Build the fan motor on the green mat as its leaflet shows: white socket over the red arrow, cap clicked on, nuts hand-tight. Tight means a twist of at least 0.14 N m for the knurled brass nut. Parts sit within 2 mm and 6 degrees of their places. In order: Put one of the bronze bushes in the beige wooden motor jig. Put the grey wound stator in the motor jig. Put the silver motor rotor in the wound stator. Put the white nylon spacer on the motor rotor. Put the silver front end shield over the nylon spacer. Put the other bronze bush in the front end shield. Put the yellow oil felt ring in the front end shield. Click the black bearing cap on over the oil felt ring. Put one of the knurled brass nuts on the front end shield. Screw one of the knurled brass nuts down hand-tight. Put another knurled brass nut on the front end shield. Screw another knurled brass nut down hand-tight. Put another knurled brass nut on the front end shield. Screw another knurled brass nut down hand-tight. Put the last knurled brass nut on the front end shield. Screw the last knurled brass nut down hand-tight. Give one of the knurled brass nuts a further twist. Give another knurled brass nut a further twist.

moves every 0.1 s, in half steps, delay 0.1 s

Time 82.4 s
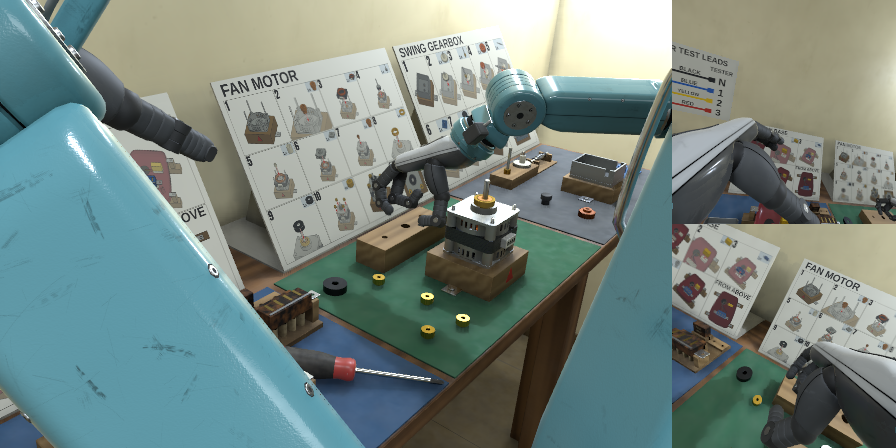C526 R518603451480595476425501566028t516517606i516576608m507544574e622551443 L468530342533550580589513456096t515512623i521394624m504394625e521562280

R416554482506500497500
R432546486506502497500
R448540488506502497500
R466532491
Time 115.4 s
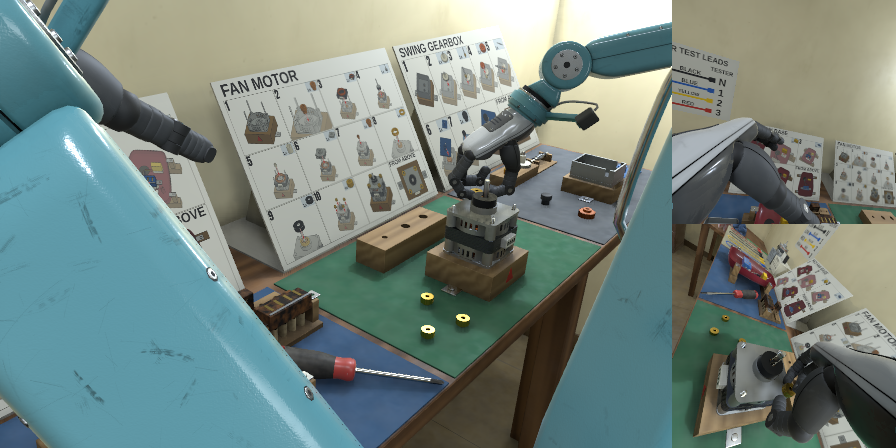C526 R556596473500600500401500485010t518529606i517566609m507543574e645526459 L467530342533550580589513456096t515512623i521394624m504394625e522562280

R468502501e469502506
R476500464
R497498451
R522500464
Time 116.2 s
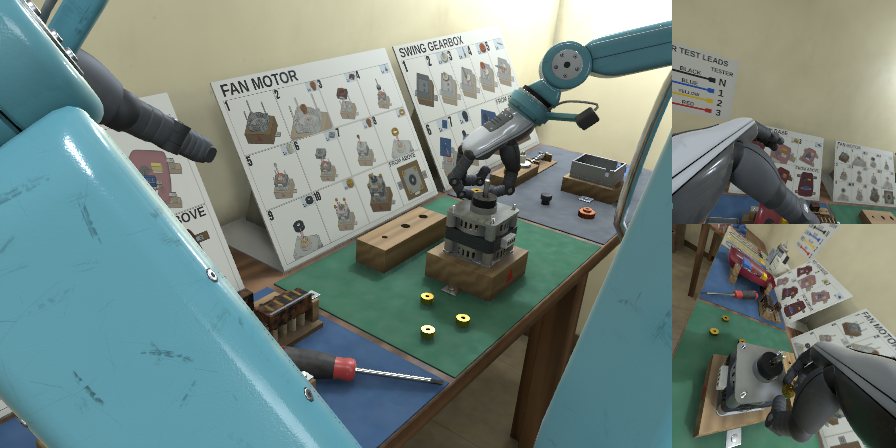C526 R556596471500600500401500485011t518529606i517567609m507543574e645525460 L468530342533550580589513456096t515512623i521394624m504394625e521562280

R502502517
hold
hold
R497474496t500497500i500503500
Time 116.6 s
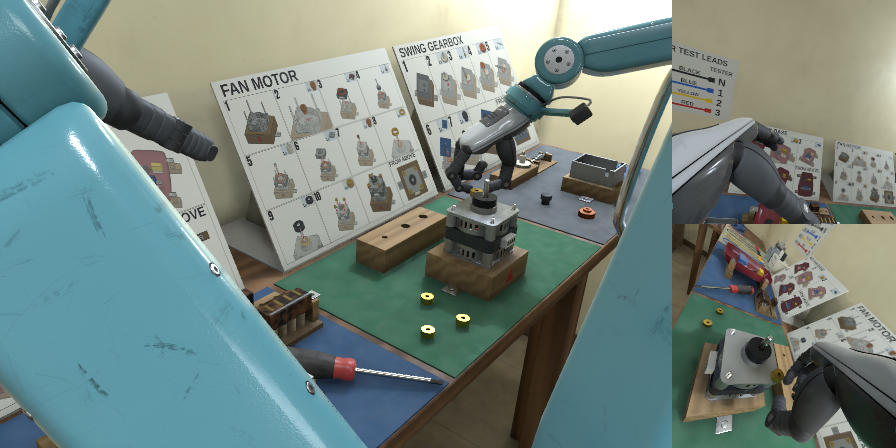C526 R557596475500600500401500485010t518529606i517565608m507543574e644526460 L468530342533550580589513456096t515512623i521394624m504394625e521562280

R496446486t499496500
R491434459
R482440424
R475464400
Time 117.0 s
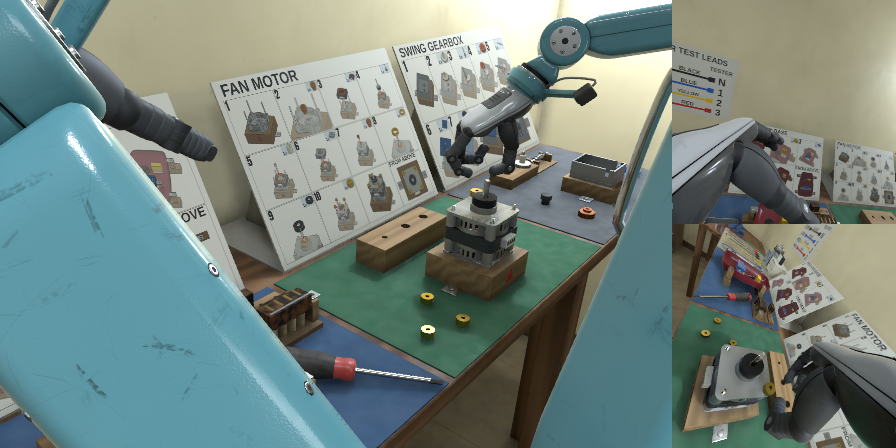C526 R555586469500600500401500485015t517526606i517567608m507543574e647521461 L468530342533550580589513456096t515512623i521394624m504394625e521562280

R471494386
R469516381
R470530384
R474552397
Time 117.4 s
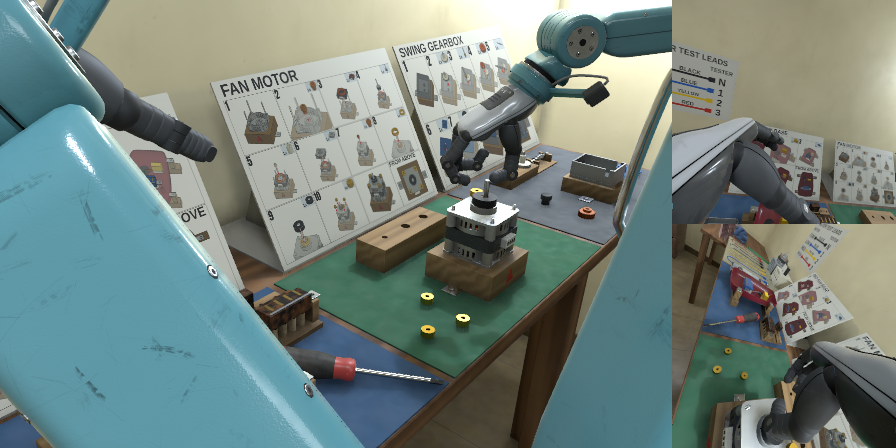C526 R548586442500600500401500485015t517526606i517568608m507543574e642528459 L468530342533550580589513456096t515512623i521394624m504394625e521562280

R478574411
R483586434
R489588458e478546470
R496582478
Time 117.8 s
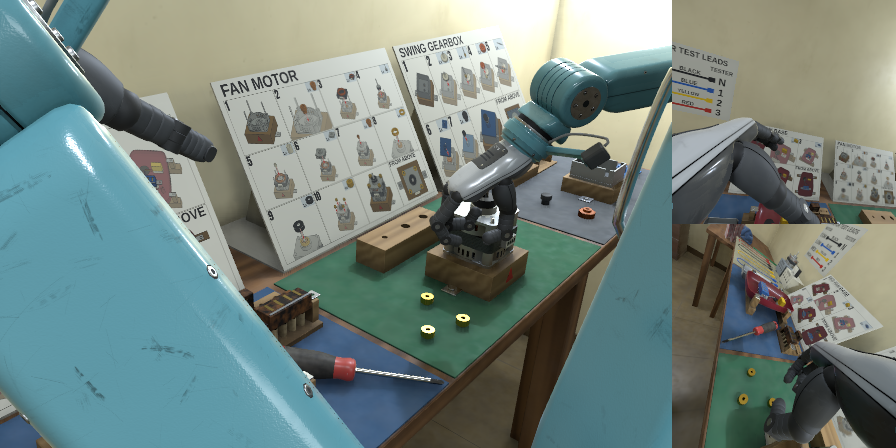C526 R545603427500600500401500485015t517526606i517568608m507543574e636540453 L468530342533550580589513456096t515512623i521394624m504394625e521562280

R499568490
R500550496
R501532498
R500516500
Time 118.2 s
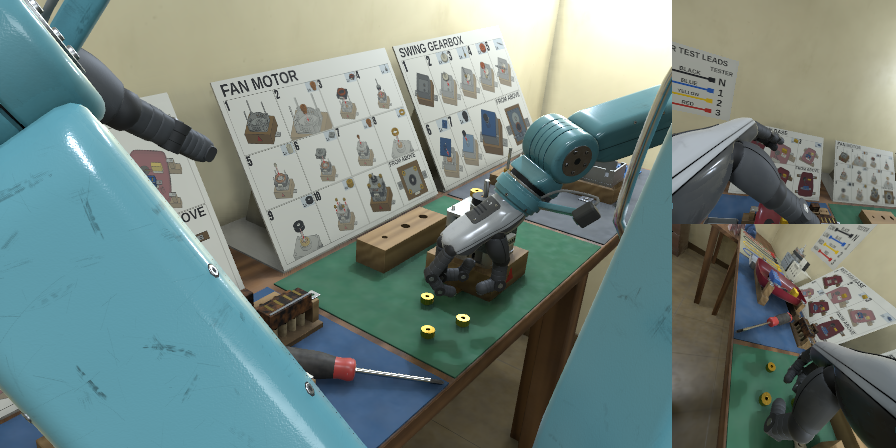C526 R544615426500600500401500485015t517526606i517568608m507543574e634544449 L468530342533550580589513456096t515512623i521394624m504394625e522562280

R500506500
hold
hold
hold
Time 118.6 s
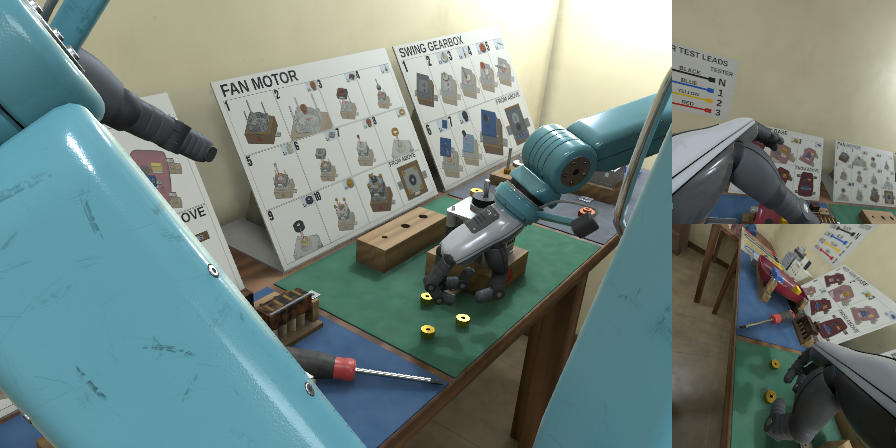C526 R544615426500600500401500485015t517526606i517568608m507543574e634545449 L468530342533550580589513456096t515512623i521394624m504394625e522562280

R499514502
R499530502
R500534500
R500530500
R501524498
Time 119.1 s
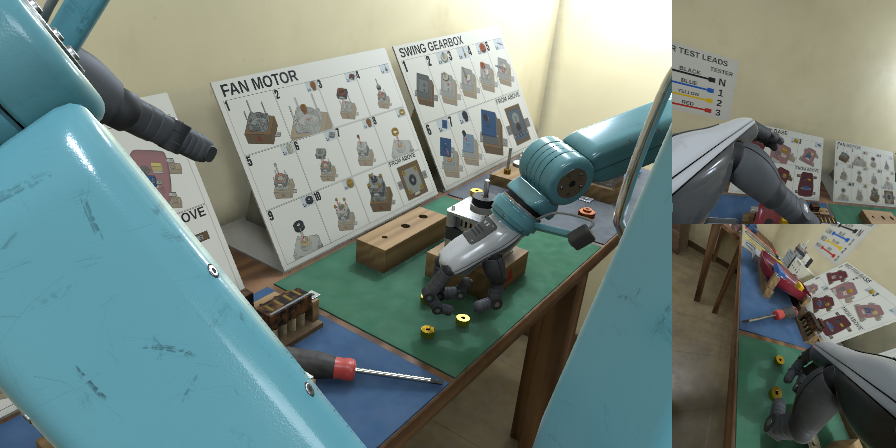C526 R544622426500600500401500485015t517526606i517568608m507543574e633547447 L468530342533550580589513456096t515512623i521394624m504394625e522562280

R501516498
R500508500
hold
hold
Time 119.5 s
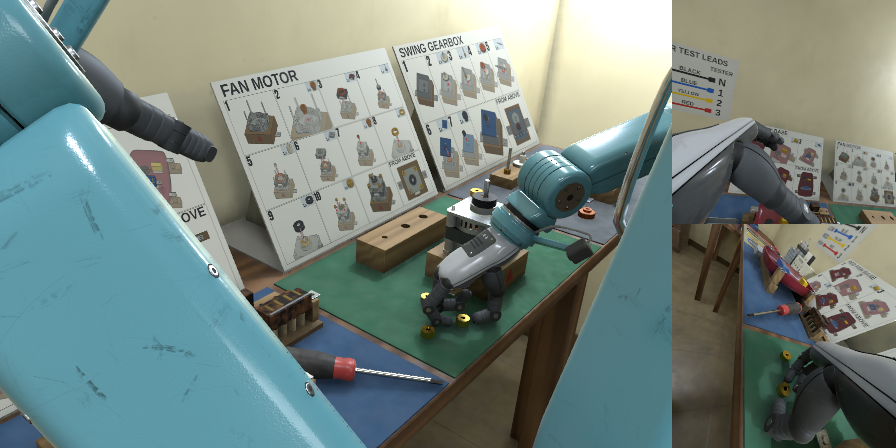C526 R544624426500600500401500485015t517526606i518567608m507543574e633548446 L468530342533550580589513456096t515512623i521394624m504394625e522562280

Rt501505500i500495500
hold
Ri500495500
Rt500502500i501495500
Rt500502500i501495500
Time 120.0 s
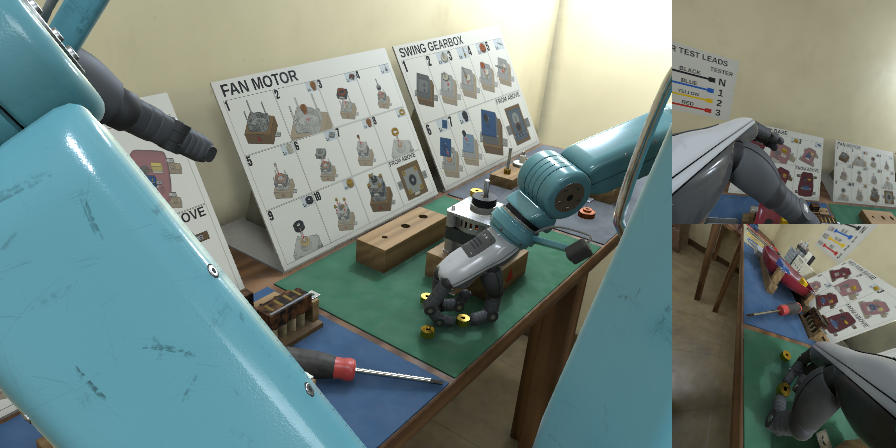C526 R544624426500600500401500485007t518530606i518562608m507543574e632548446 L468530342533550580589513456096t515512623i521394624m504394625e522562280

Rt500502500i501495500
Rt500499499i500499499
Rt500502498i500497498m500500498
Rt501505497i501495497m500500497
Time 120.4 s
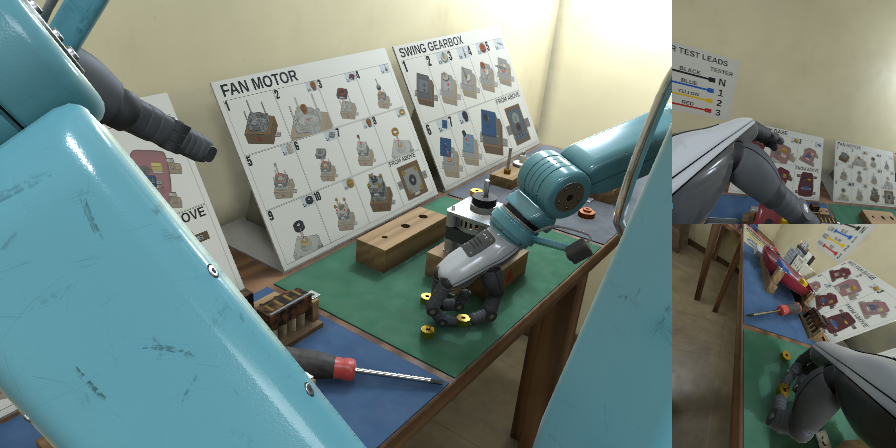C526 R544624426500600500401500485006t518530606i518559607m507543574e632548446 L468530342533550580589513456096t515512623i521394624m504394625e522562280

Rt501506497m500500497
Rt500506498i501493497m500500497
Rm500500497
Ri501492497m500500497
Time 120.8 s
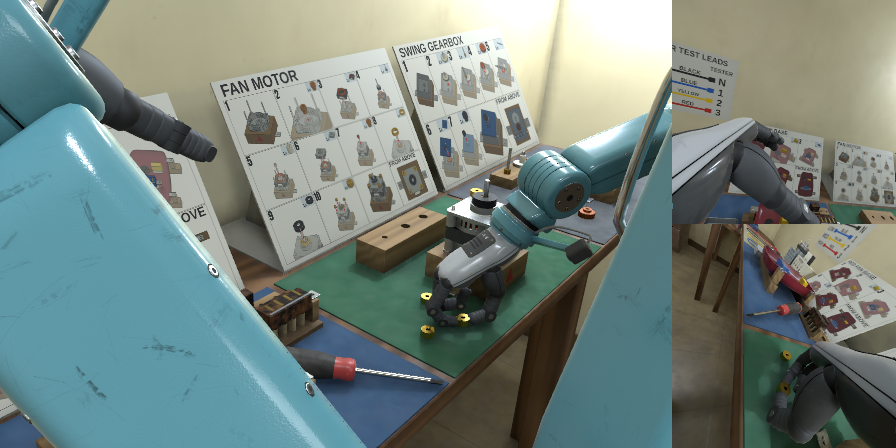C526 R544624426500600500401500485003t518533605i518559608m507544570e632548446 L468530342533550580589513456096t515512623i521394624m504394625e522562280

Rt500505498m500500497
hold
R501488503m500500497
R501466503
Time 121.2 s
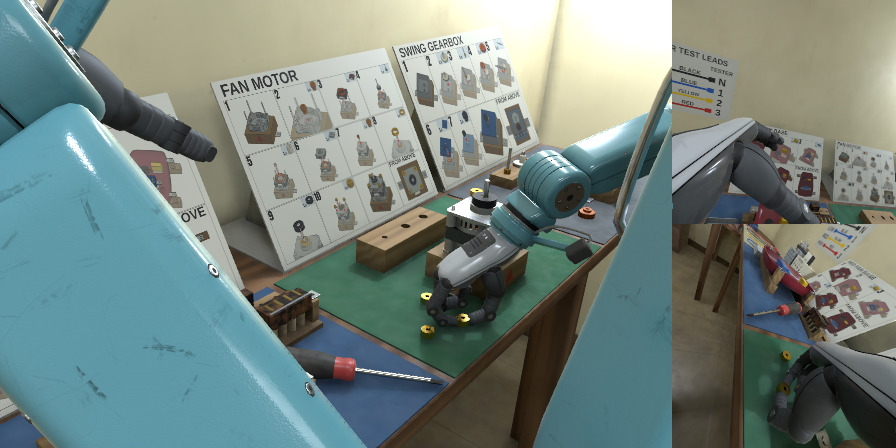C526 R544623426500600500401500485003t518533606i518559608m507544567e633547447 L468530342533550580589513456096t515512623i521394624m504394625e522562280

R505442512m500500497
R513424523
R521418541
R528420554m500501499
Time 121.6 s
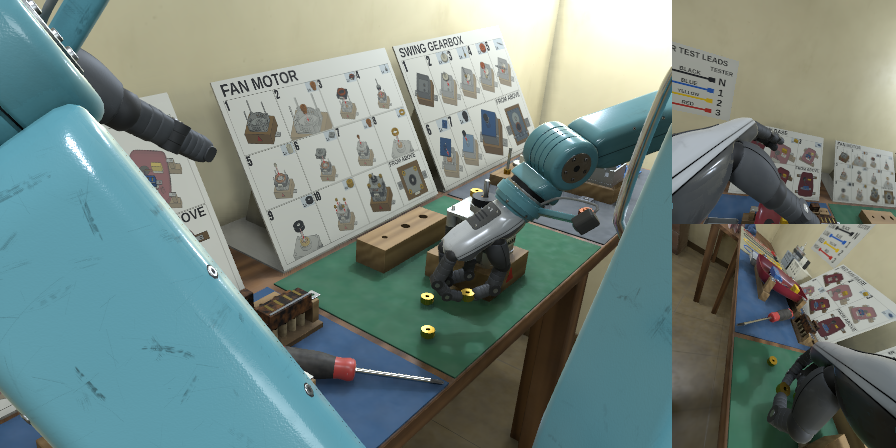C526 R547608431500600500401500485003t518533606i518559608m507544564e638540452 L468530342533550580589513456096t515512623i521394624m504394625e522562280

R531430560
R531442560
R528454554
R523464546
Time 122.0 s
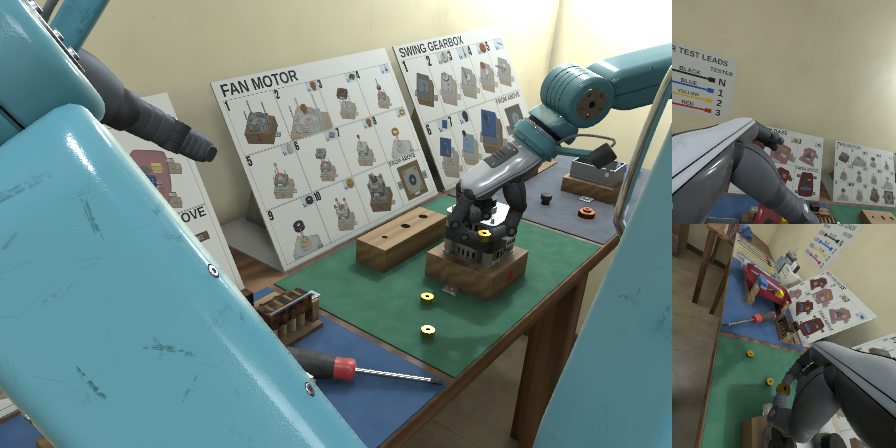C526 R553595443500600500401500485004t518533606i518559608m507545563e646528458 L468530342533550580589513456096t515512623i521394624m504394625e522562280

R518480535
R511496522
R505504512
hold
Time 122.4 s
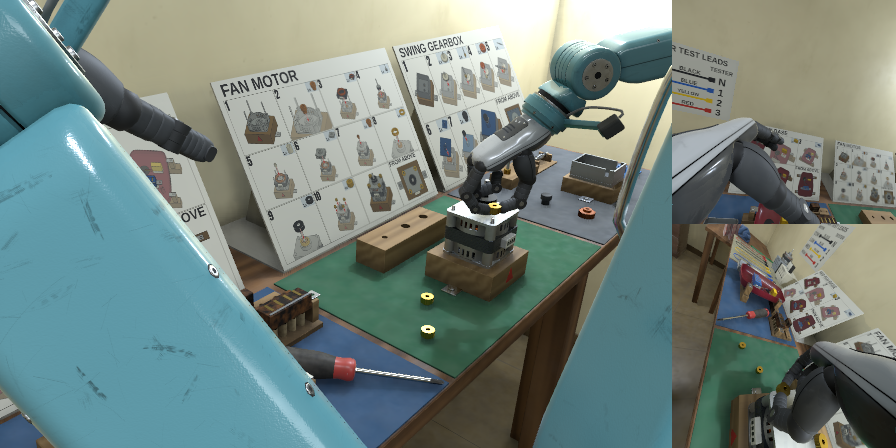C526 R556593448500600500401500485004t518533606i518559608m507545563e648525459 L468530342533550580589513456096t515512623i521394624m504394625e522562280

hold
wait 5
R500502500
R500504500
R500504500499500502500
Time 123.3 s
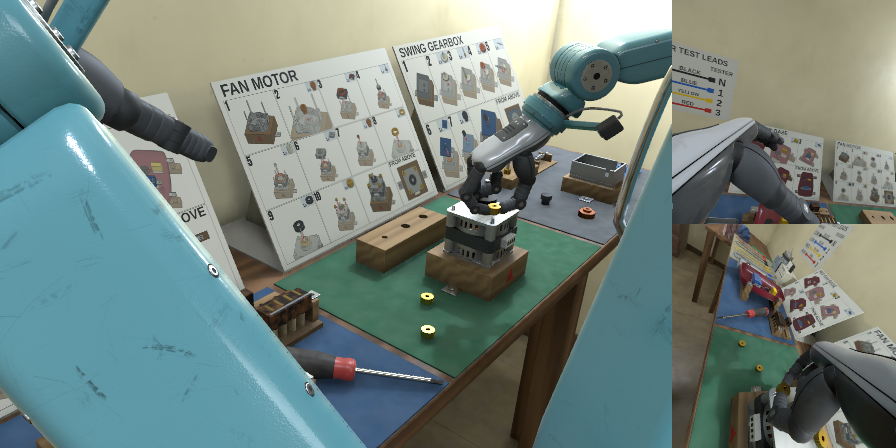C526 R556594449500600500401500485004t518533606i518559608m507545563e648525459 L468530342533550580589513456096t515512623i521394624m504394625e522562280

R501504498
R501506498
R500508500
R500510500
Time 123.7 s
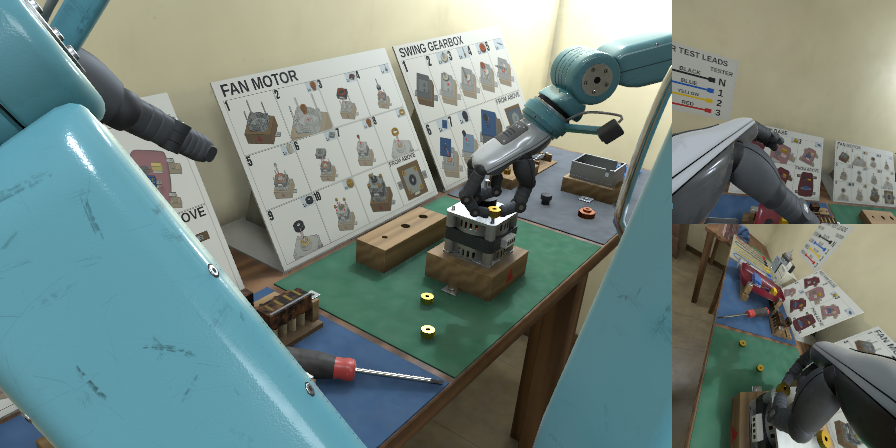C526 R556595448499600500401499485004t518533606i518559608m507545563e648526459 L468530342533550580589513456096t515512623i521394624m504394625e522562280

R500512500
Ri502492495
R500502500
hold
hold
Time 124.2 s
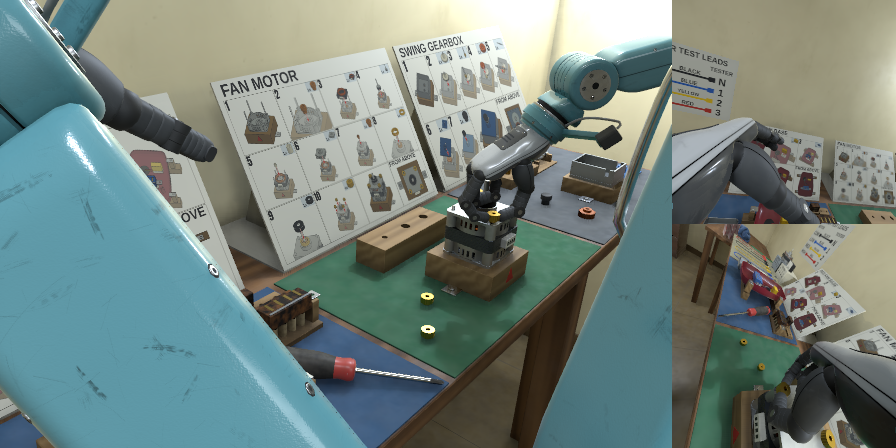C526 R556596448499600500401499485005t518532607i519560608m507545563e648526458 L468530342533550580589513456096t515512623i521394624m504394625e522562280

Rt500503499i500496498
Rt499500500i500499500
Rt500499500i500501500
Rt500498500i500501500
Rt500497501i500502500
Rt500496501i500502500
Rt500497500i500503500
Rt500500499i500503500m500499502
Rm500499506
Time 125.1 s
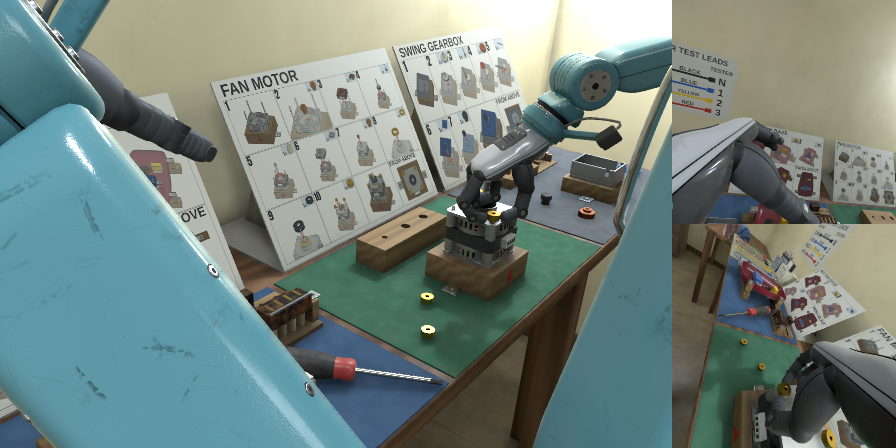C526 R556596448499600500401499485011t518528607i518563608m507545563e648526458 L468530342533550580589513456096t515512623i521394624m504394625e522562280

Ri499501500
Rm500500506
Rm499500506
hold
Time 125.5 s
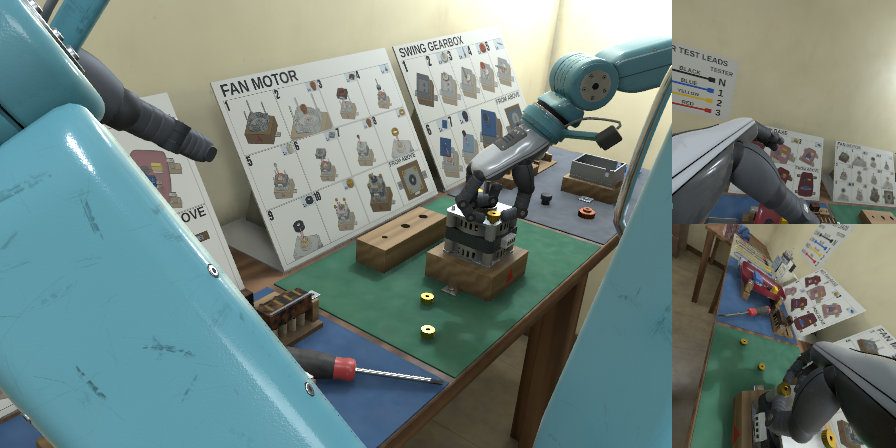C526 R556596448499600500401499485010t518529606i518564608m507543571e648526458 L468530342533550580589513456096t515512623i521394624m504394625e522562280

hold
R501500498524500502500
R502500496549500506500
R500496496561500508500
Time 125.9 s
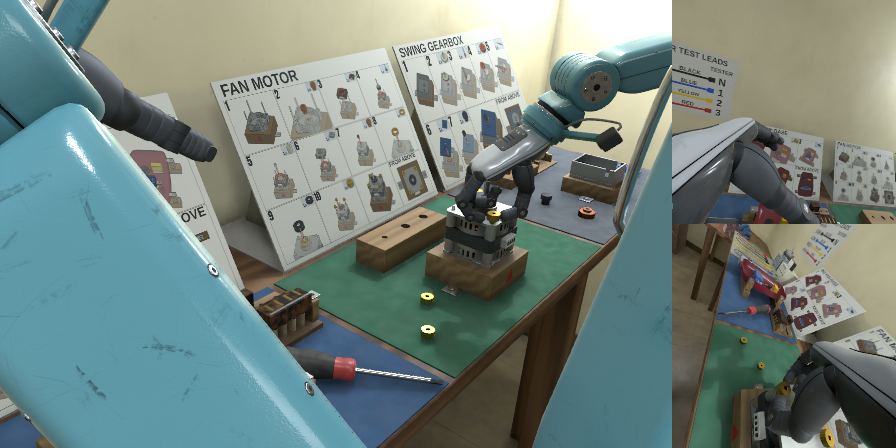C526 R556597449498599511401500485010t518529606i518565608m506543574e649528457 L468530343533550580589513456096t515512623i521394624m504394625e522562280

R499496497563500509500
R497496501546500507500
hold
hold
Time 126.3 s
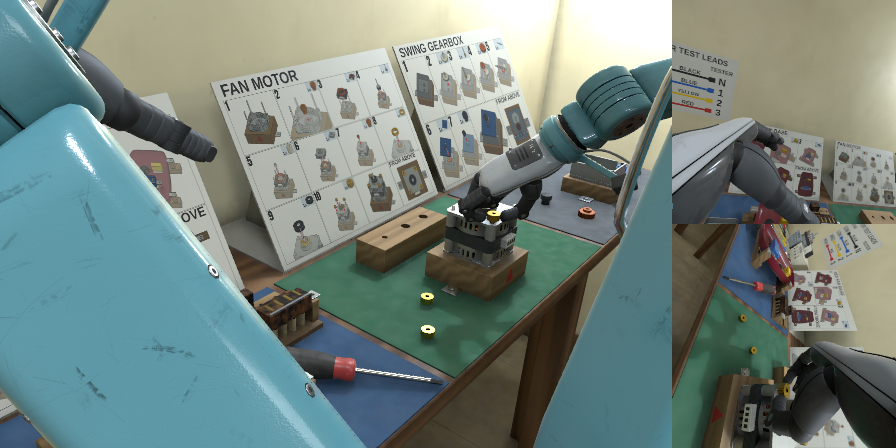C526 R556595450493588546401500485010t518529606i518565608m506543574e650535453 L468530342533550580589513456096t515512623i521394624m504394625e522562280

hold
R489500508500500500500
R480500512
R486500488e486506501
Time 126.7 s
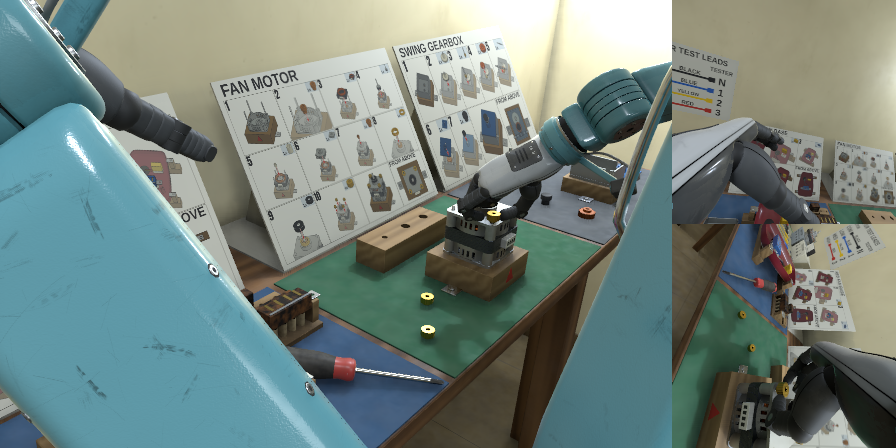C526 R554596451494588546401501485011t518528607i518565608m506543574e648535453 L468530342533550580589513456096t515512623i521394624m504394625e522562280

R499500461e493510496
R516498466t500502499
R528498495t501503498
R523500533t500501499
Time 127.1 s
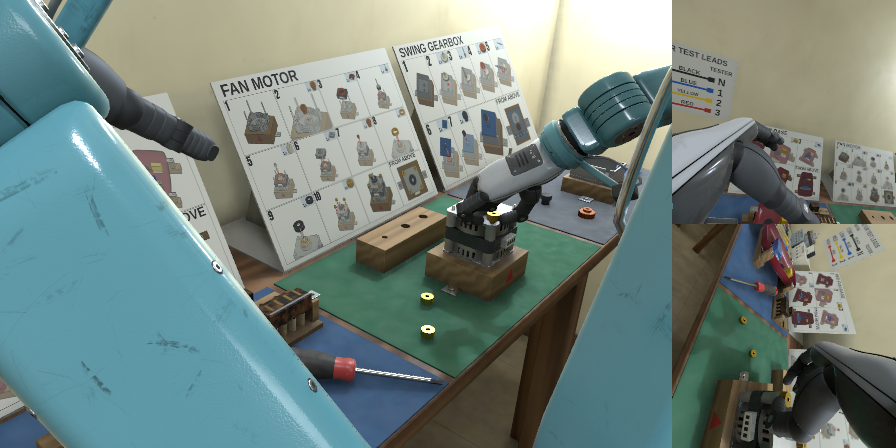C526 R557595447493588546401500485010t517529606i518565608m506543574e651534453 L467530342533550580589513456096t515512623i521394624m504394625e522562280

R505502550
R483502536
R466500500i500497499
R474498463i500499499
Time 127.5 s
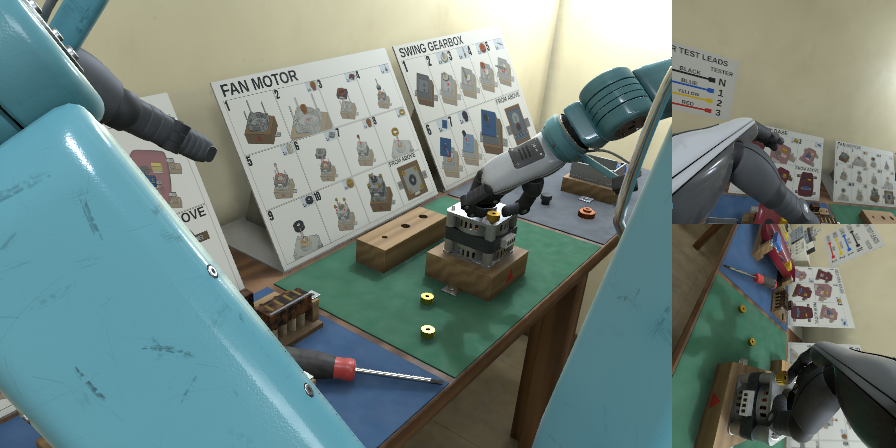C526 R554596452493589546401500485009t517530606i517565608m506543574e649534454 L468530343533550580589513456096t515512623i521394624m504394625e522562280

R497500451
R519500465
R529498493t503503498
R521498532t501501499
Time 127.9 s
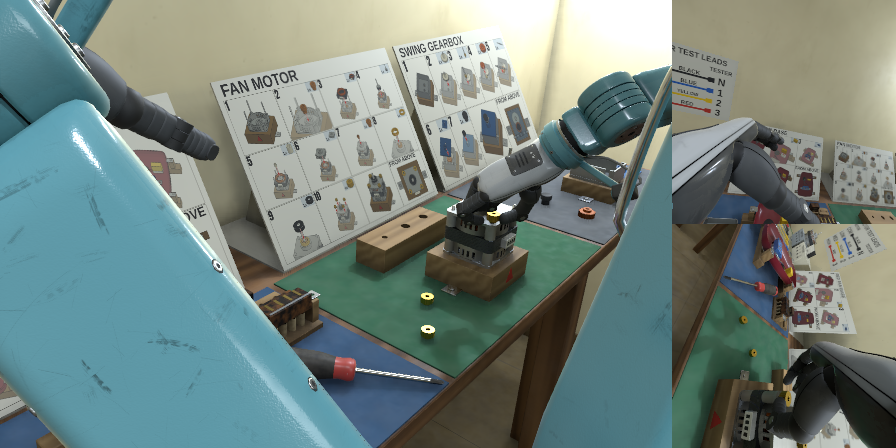C526 R556595447493588546401500485010t517529606i518565607m506543574e651535453 L468530342533550580589513456096t515512623i521394624m504394625e522562280

R503500549
R483502536i500498500
R469502499
R476500464t500500501
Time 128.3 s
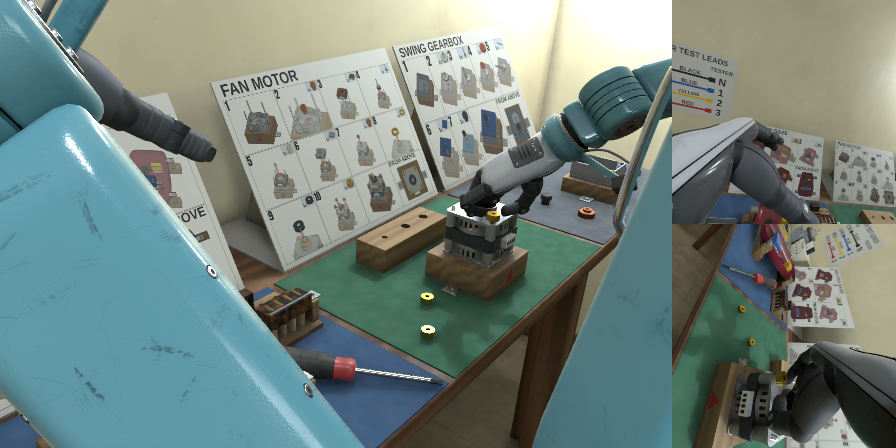C526 R554596452493589546401500485009t518530606i517565608m506543574e649534454 L468530343533550580589513456096t515512623i521394624m504394625e522562280

R497498451
R520500463
R530498491t503503498
R523500533
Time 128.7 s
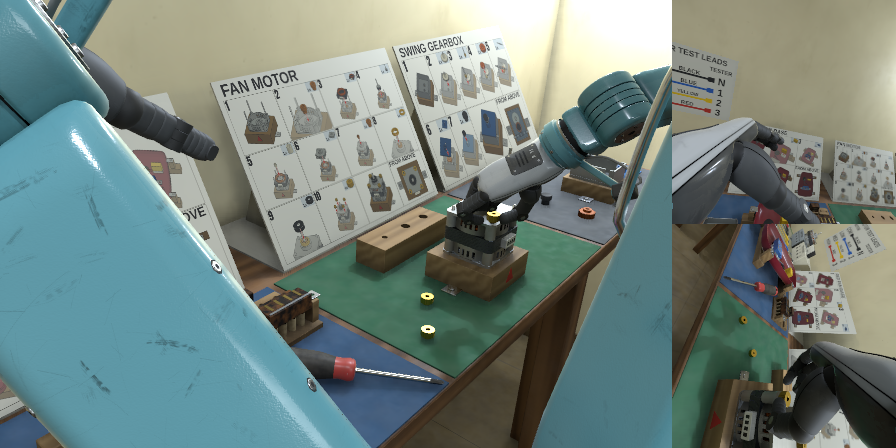C526 R556595446493588546401500485010t517529607i517565608m506543574e651535452 L468530342533550580589513456096t515512623i521394624m504394625e522562280

R502500551
R482502538e483492511
R468502501e468510505
R476500464
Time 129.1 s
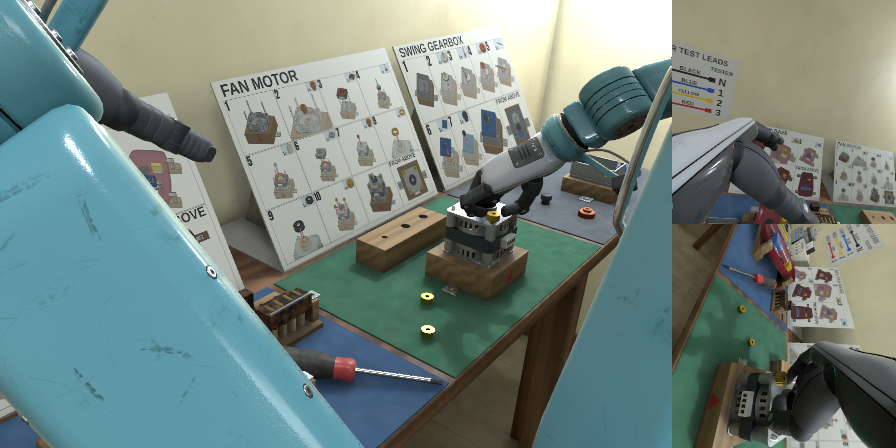C526 R555596453493588546401500485009t518530606i517565608m506543574e649534454 L468530343533550580589513456096t515512623i521394624m504394625e522562280

R497498451
R522498464
R531498494
R523500533
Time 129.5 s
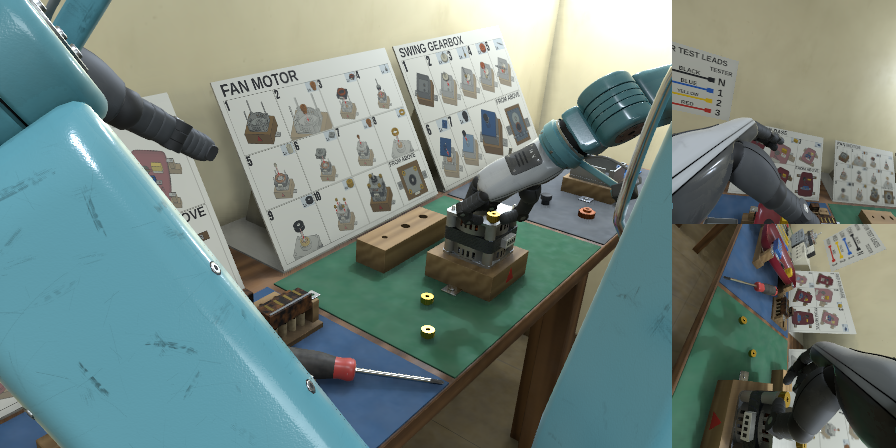C526 R556595446493588546401500485010t518529607i517565608m506543574e651535453 L468530342533550580589513456096t515512623i521394624m504394625e522562280

R503502549
R482502538
R468500501
R476498464
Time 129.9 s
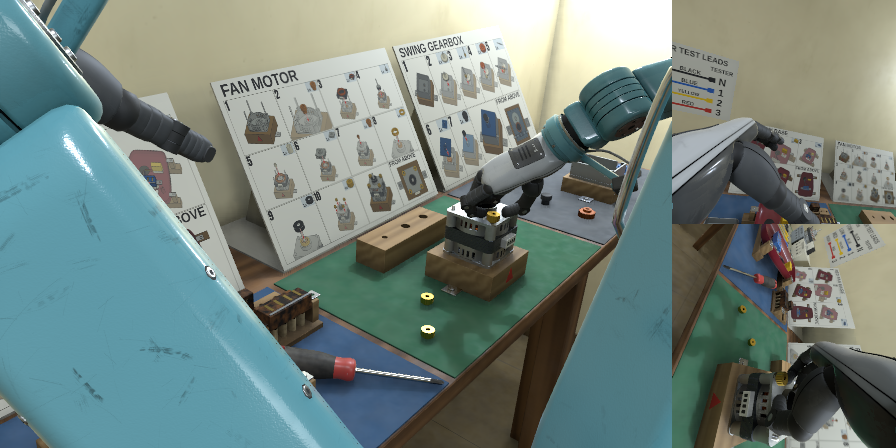C526 R555596453493588546401500485010t518530606i517565608m506543574e649534454 L468530343533550580589513456096t515512623i521394624m504394625e521562280

R497500451
R519500465t501502499
R530498496t502504498
R522500535
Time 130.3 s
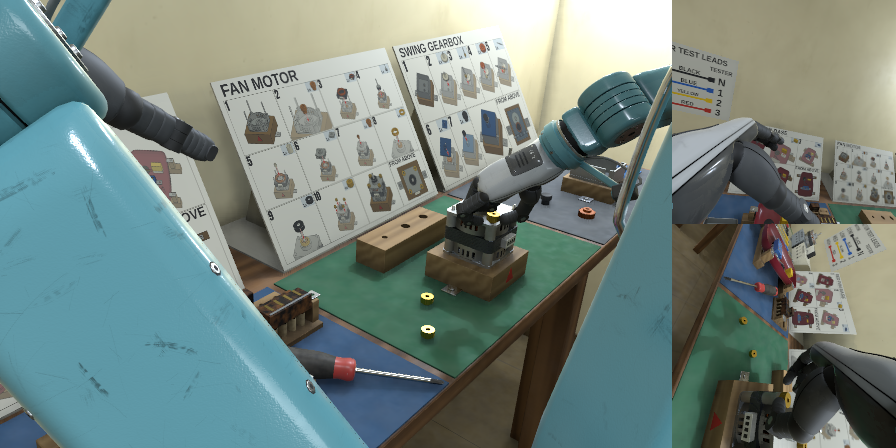C526 R556595446493588546401500485010t517529607i517565608m506543574e651535453 L468530342533550580589513456096t515512623i521394624m504394625e522562280

R503502549t501500500
R483502536t500499500
R469500499
R476498464e472518496
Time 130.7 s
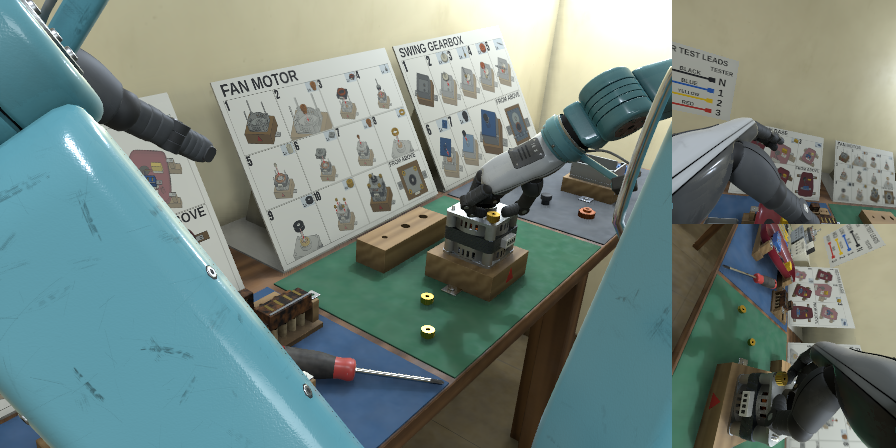C526 R555596453493588546401500485010t518529606i517565608m506543574e649534454 L468530343533550580589513456096t515512623i521394624m504394625e521562280

R497500451e490516493
R519500465e515502494
R531498494t502503498
R523500533
